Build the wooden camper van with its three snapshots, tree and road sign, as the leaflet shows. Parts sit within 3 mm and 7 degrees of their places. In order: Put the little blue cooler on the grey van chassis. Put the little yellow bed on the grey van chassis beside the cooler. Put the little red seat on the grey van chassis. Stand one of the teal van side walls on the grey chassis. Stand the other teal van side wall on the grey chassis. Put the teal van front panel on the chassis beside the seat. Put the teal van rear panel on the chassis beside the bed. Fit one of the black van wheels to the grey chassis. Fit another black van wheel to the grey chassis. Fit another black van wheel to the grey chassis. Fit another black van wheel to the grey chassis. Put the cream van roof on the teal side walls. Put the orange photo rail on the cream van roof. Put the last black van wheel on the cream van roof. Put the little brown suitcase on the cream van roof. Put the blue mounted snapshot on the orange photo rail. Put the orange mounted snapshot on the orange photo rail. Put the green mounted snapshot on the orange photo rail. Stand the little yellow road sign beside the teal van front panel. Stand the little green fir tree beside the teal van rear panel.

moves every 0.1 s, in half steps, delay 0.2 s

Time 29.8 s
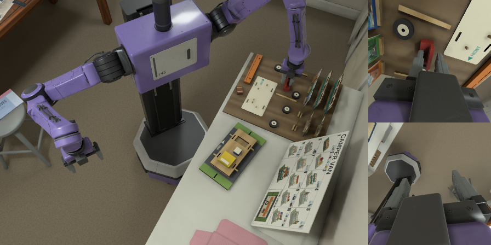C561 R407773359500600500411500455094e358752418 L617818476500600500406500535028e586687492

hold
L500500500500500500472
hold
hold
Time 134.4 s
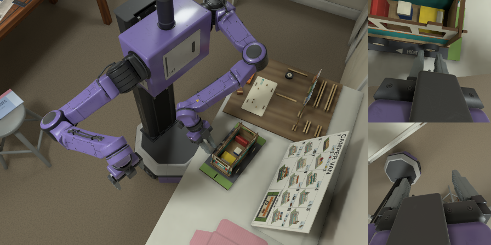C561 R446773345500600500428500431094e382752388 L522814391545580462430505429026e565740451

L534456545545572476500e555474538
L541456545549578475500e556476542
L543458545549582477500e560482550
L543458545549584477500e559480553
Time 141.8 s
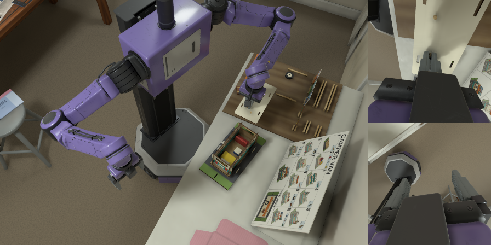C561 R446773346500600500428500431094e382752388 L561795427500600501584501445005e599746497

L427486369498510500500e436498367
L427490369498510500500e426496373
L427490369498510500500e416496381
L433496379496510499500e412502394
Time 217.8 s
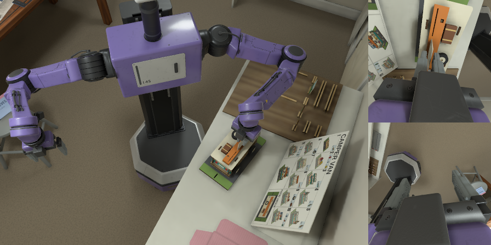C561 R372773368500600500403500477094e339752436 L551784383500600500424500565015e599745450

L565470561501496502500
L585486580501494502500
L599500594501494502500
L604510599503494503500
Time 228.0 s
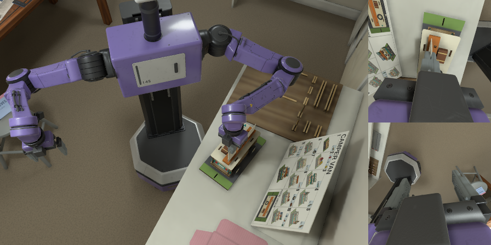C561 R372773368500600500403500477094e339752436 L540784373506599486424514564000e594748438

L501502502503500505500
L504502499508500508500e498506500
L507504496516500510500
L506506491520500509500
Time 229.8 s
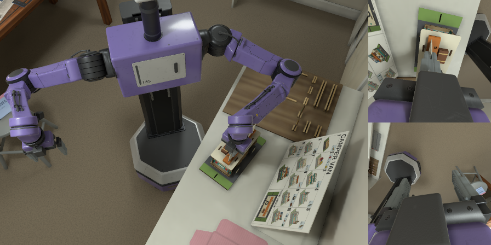C561 R372773368500600500403500477094e339752437 L541787372500600499424501565015e593749436

L500498500
L500492500
L500482500500500500510
L503466503e499486496
L507454506
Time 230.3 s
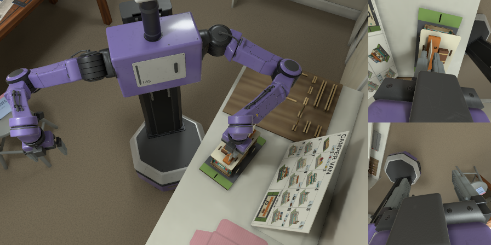C561 R372773368500600500403500477094e339752437 L541786372500600499424501565023e593749436

L523448514498498501500
L541452524493496504500
L568466541488494507500
L590482555483494510500e547496627
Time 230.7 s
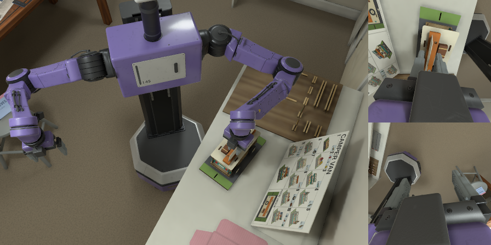C561 R372773368500600500403500477094e339752437 L543779373500600498424501565025e594746436

L606496565481492512500
L613508569481492512500
L614518571481492512500
L613526569481492512500
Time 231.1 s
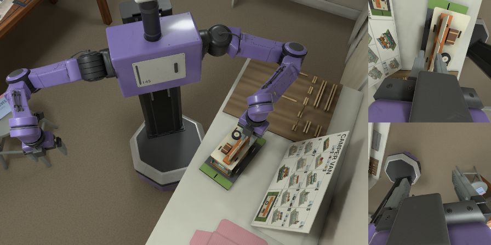C561 R373773368500600500403500477094e339752437 L559777382493599488421502561025e602744460

L613532569479492511500
L613536569479492511500
L615538569479492511500e455450641
L615540569480492514500e451466624
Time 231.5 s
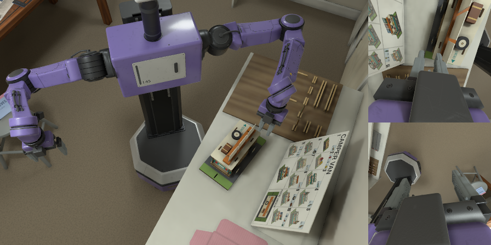C561 R372773368500600500403500477094e339752437 L574781392488597478418503558025e602737482

L613540569480492514500e451476601
L613542569480492514500e455488582
L613542569480492514500
L613542569480492514500
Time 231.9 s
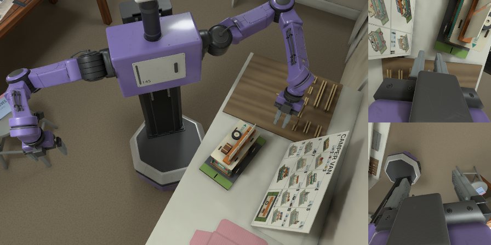C561 R372773368500600500403500478094e339752437 L594788404482592466415503553025e593729506

L606544565483492512500
L597546558485492511500
L577546547487494509500
L556544534490496506500
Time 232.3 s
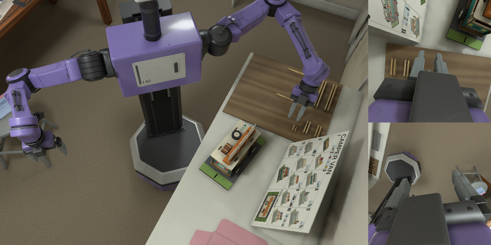C561 R372773368500600500403500477094e339752437 L611795415477587456413502549025e588730513

L532536520
L516526510
L505516503
hold
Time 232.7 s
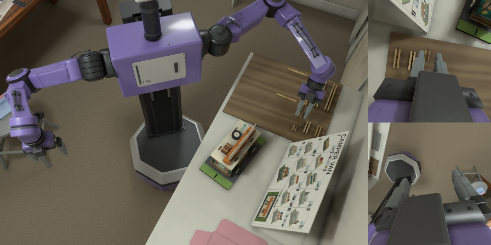C561 R372773368500600500403500477094e339752437 L618801419475584452412501548025e588733514

hold
hold
L500502500500500502500
L500504498
L501514496
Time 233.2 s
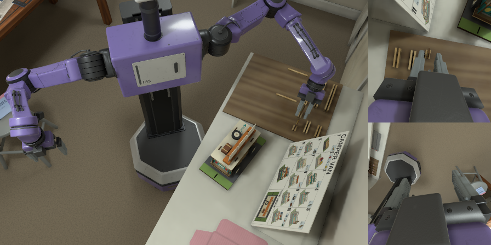C561 R372773368500600500403500477094e339752437 L618802419475584452412501548025e588733514

L499522496500500502500
L498534493
L496540493
L496542493
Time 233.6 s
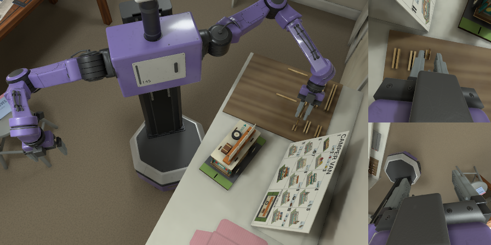C561 R372773368500600500403500477094e339752437 L618805419474583451412500548025e589734512

L497540495
L497532495
L499522496
L499514498
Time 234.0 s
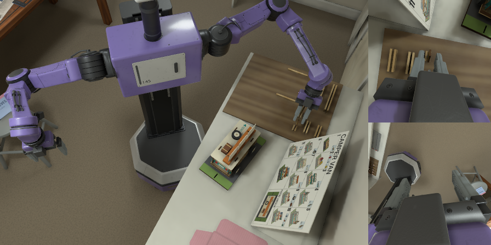C561 R372773368500600500403500477094e339752437 L618811417474583451412500548025e591735510

hold
hold
hold
L500500500500500500476
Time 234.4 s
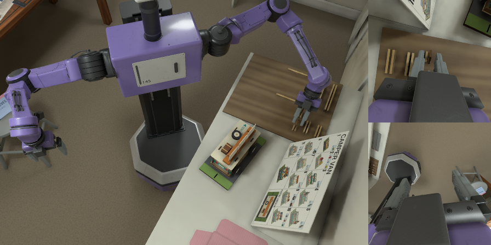C561 R372773368500600500403500477094e339752437 L618813417474583451412500548025e591735510

hold
hold
hold
hold
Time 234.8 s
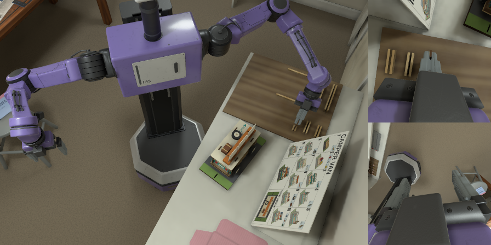C561 R372773368500600500403500477094e339752437 L618813417474583451412500548003e591735510

hold
L500498500
L500492500
L500484500
L498468500
L494456501500502500500
L475450500501504504500
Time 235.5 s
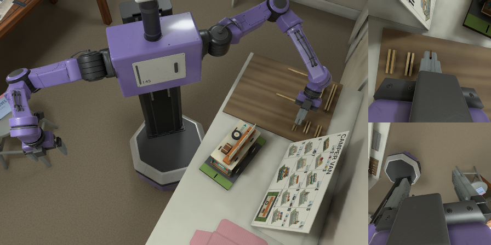C561 R372773368500600500403500477094e339752437 L618811417474583451412500548003e591735510

L455452499501506506500
L420466497499510512500
L394482497497514514500
L369494495496518517500
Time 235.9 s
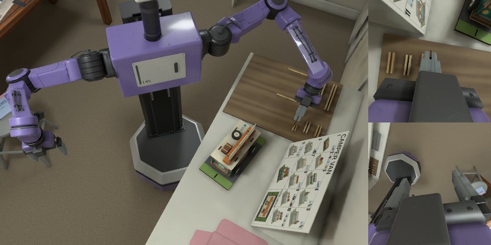C561 R372773368500600500403500477094e339752437 L612804417471583452413498550003e589733513

L357502496495520519500
L353506495495520519500
L357512494495518519500
L375516490496516517500
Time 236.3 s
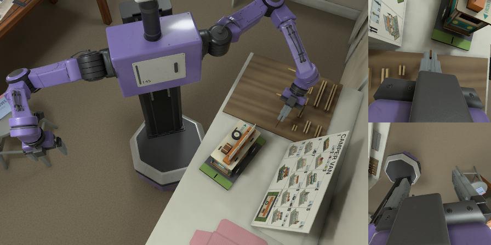C561 R372773368500600500403500477094e339752437 L591803416459579454419492558003e586733516

L397524485497512514500
L426528482498508510500
L453530482
L473526485
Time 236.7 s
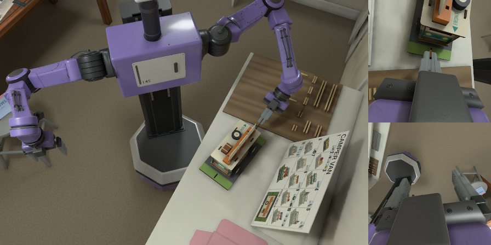C561 R372773368500600500403500477094e339752437 L574806415450574456424487564003e587734516

L484520488
hold
hold
hold
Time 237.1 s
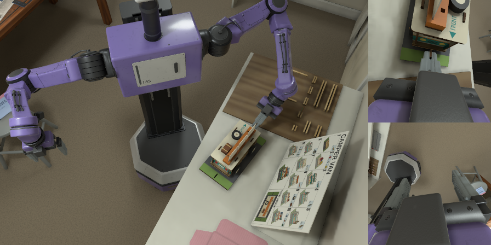C561 R372773368500600500403500477094e339752437 L569810412448573456425486565003e590735512

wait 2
L500504500498500501500
L501508502
L501510502
L501510502
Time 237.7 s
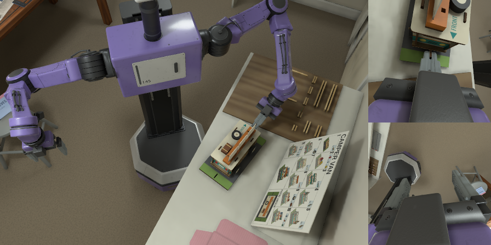C561 R372773368500600500403500477094e339752437 L569811412448573455425486565003e590735512

L500508500
L500508500
L500506498
L502502499
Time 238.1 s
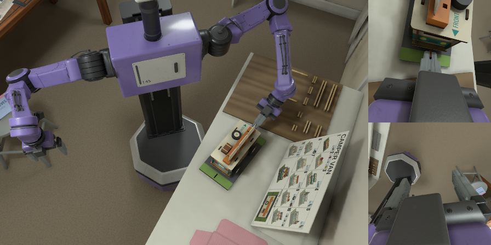C561 R372773368500600500403500477094e339752437 L569812412448572455425486565003e590736512

L505500497
L504500499
L503502503495500497500
L501502506492500490500e491488512
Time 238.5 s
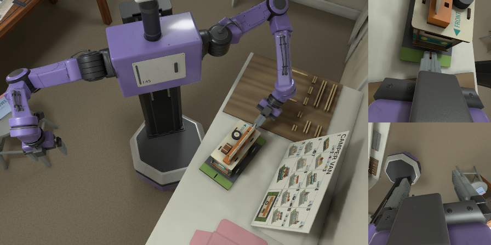C561 R372773368500600500403500477094e339752437 L570813412448572455425486565003e590736511

L498502508492498484500
L496502507497498479500
L491502502502500476500
L490504500508500475500
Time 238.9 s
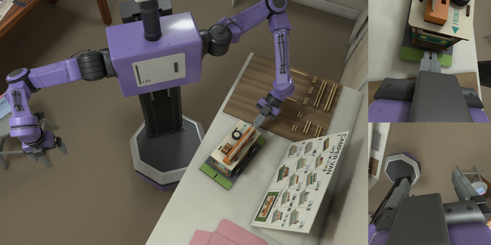C561 R372773368500600500403500477094e339752437 L569813413453574452424493565003e589734513

L490504498511500478500
L493506496510500484500
L495508497
L497508497
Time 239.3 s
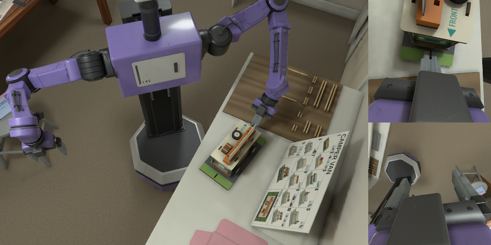C561 R372773368500600500403500478094e339752437 L568814412463582456424500564003e590731511

L496506499502500499500
L498504500
hold
hold
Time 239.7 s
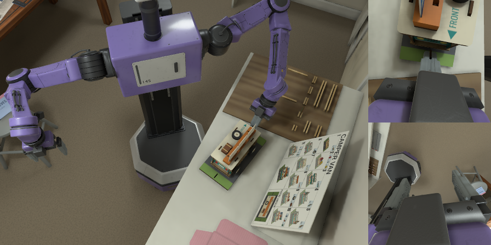C561 R372773368500600500403500477094e339752437 L568815412464583457424500564003e590731510

hold
L500502500500500502512
hold
hold
hold
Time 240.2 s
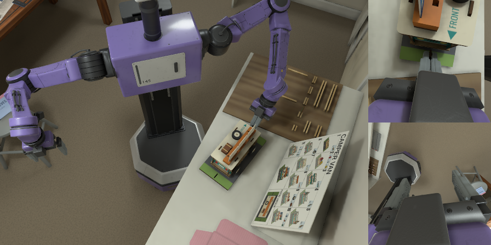C561 R372773368500600500403500477094e339752437 L568815412464583457424500564015e591731510

L501496502
L505488505
L510476511
L519460517502500499500
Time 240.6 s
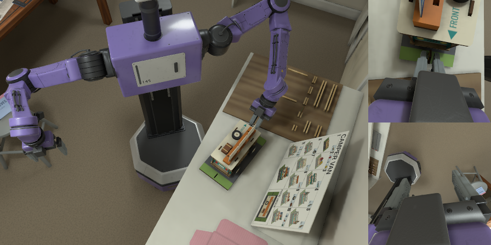C561 R372773368500600500403500477094e339752437 L568814412464583457424500564015e590731511

L530448520505502495500
L547440518511502488500
L561442511519506480509
L575452506526512469500
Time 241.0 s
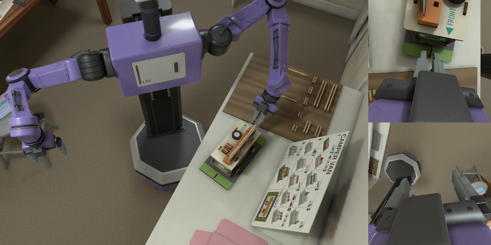C561 R372773368500600500403500477094e339752437 L572807415465585459424500565015e587729515

L577468504532522462500
L578480511533532457500
L574488516531546456500
L571492519526560459500
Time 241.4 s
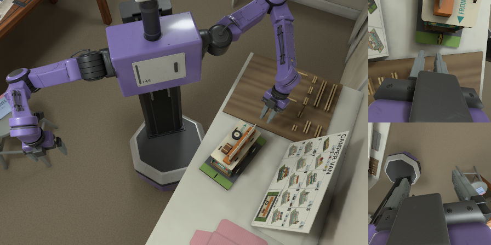C561 R372773368500600500403500477094e339752437 L583801416478595476431503572024e590727511

L569492521521574464500
L567492522515584471500
L563492521511592478500
L559492520508596485500
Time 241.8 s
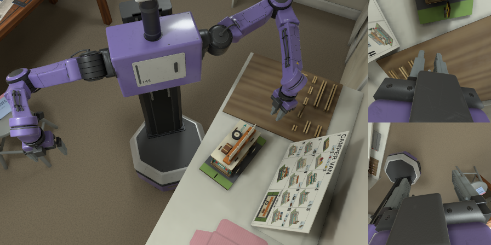C561 R372773368500600500403500477094e339752437 L594799420493599493462504592024e593728506

L555492520504600491500
L552494517504600493500
L550492516503602495500e500508502
L546494515503602497500e500506500
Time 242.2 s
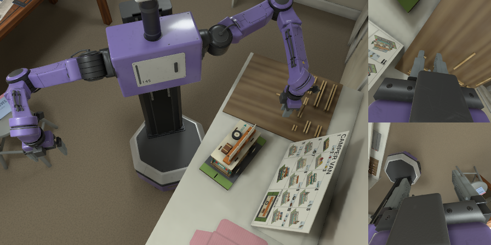C561 R372773368500600500403500477094e339752437 L603798423498600498514502599024e593730506

L544494515505600497500e500504498
L542494514507600498500
L540494514511600497500
L538492513515598497500
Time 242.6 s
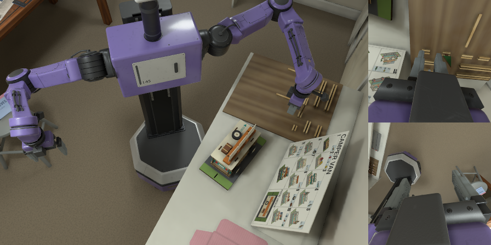C561 R372773368500600500403500477094e339752436 L610797425499600502564499577024e593731506

L536494513521596497500
L536494515525592498500
L536494515530590497500
L533494516533586498500
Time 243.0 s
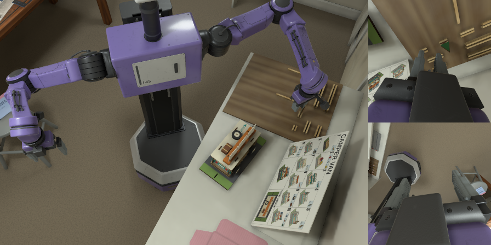C561 R372773368500600500403500477094e339752436 L616796427504599511594493533024e595733503

L531494516539582499500
L531494516545576501500
L529494515548568499500
L528498513548560499500
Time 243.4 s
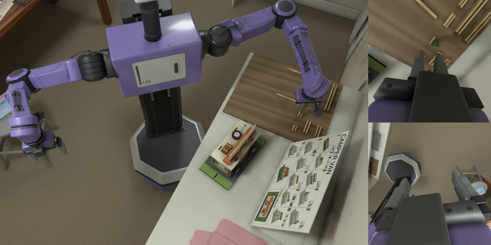C561 R372773368500600500403500477094e339752436 L621795430513596526599491486024e597734497

L520506511544548498500
L514514510535534498500
L509520506525520498500
L505522503
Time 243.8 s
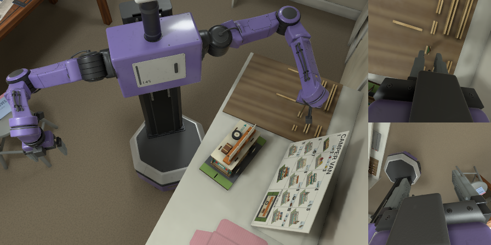C561 R372773368500600500403500477094e339752436 L625796432523587544590498456024e600736490

L503518503506504499500
hold
L500504500
hold
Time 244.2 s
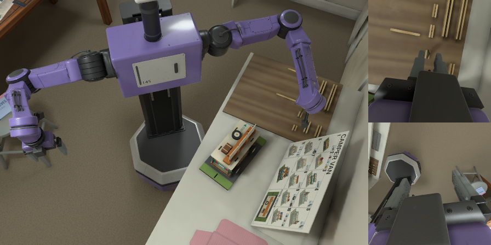C561 R372773368500600500403500477094e339752436 L626799433525584548588500452024e601737488

hold
L500502500
L500506500
L501514502
L503524503500502500500
L503536505
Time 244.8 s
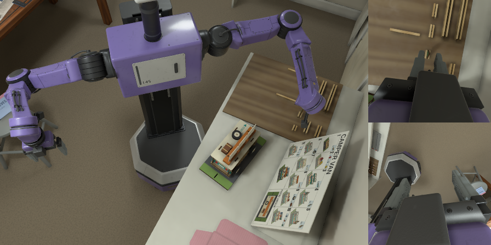C561 R372773368500600500403500477094e339752436 L626799433526584548588500452024e601737488

L504544507
L504546507
L504542507
L503532505
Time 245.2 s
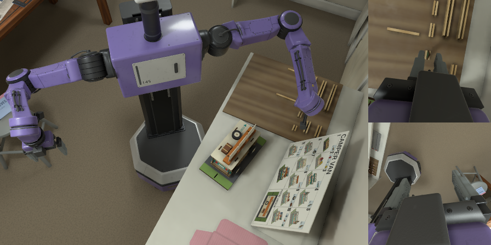C561 R372773368500600500403500477094e339752436 L627805433526584548587500452024e601738487

L501522504
L501512502
hold
hold
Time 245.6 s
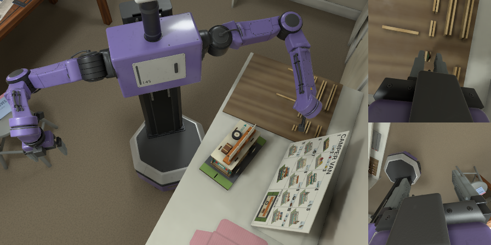C561 R372773368500600500403500477094e339752436 L627810434526584548587500452024e601738487

hold
L500500500500500500476
hold
hold
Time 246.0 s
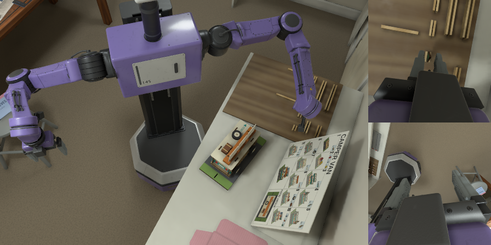C561 R372773368500600500403500477094e339752436 L627810434526584548587500451024e601738487

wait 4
L500494500
L500484500
L498468500
L495454497
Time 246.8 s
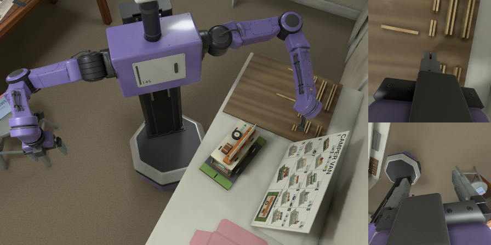C561 R372773368500600500403500477094e339752436 L627810434526584548587500451003e601738487

L484444488
L469440474502500499500
L447444454504502499500
L432450440504504499500
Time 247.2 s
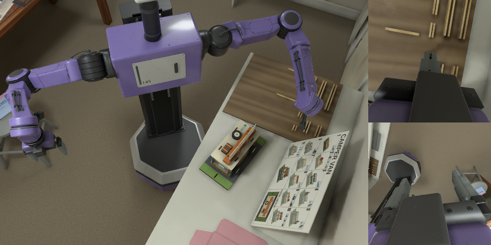C561 R372773368500600500403500477094e339752436 L626804434526584547587500451003e600738488

L436464443504504501500
L451476455504504501500
L466486469
L473490475502502500500
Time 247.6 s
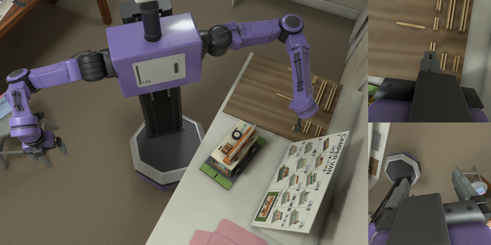C561 R372773368500600500403500477094e339752436 L616796425527583548587501450003e602740481

L475492477
L473492477502502500500
L471492474
L470490472502502500500
